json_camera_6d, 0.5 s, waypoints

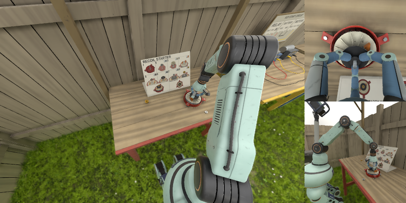R 342 -49 822, 0 58 81, -98 -14 10, 23, tips 0 -20 132, 16 9 132, -18 9 133. Base. Camera 1492, 0 -59 -81
{"arm": {"position": [0.342, -0.049, 0.822], "rotation": [-0.173, 0.800, -0.575, -0.985, -0.140, 0.102], "gripper": 0.023, "thumb": [0.000, -0.020, 0.132], "index": [0.016, 0.009, 0.132], "middle": [-0.018, 0.009, 0.133]}, "base": [0.000, 0.000, 0.000]}

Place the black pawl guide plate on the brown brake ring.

{"arm": {"position": [0.342, -0.049, 0.822], "rotation": [-0.173, 0.800, -0.575, -0.985, -0.140, 0.102], "gripper": 0.036, "thumb": [0.000, -0.026, 0.132], "index": [0.023, 0.013, 0.132], "middle": [-0.022, 0.013, 0.133]}, "base": [0.000, 0.000, 0.000]}
